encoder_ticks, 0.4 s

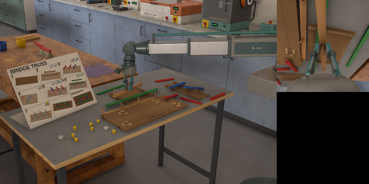R joints -40 86 181 186 1 -84 -63, 684 541 75, 2 4 -100, 97 22 2, 19. Torso joints 671. Base. Camera -704 1674 790, 70 -61 -38, -65 -76 1
1591,3026,181,186,2060,1093,1335,19,671,0,0,2048

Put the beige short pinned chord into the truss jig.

1511,3015,152,157,2049,1089,1534,0,671,0,0,2048
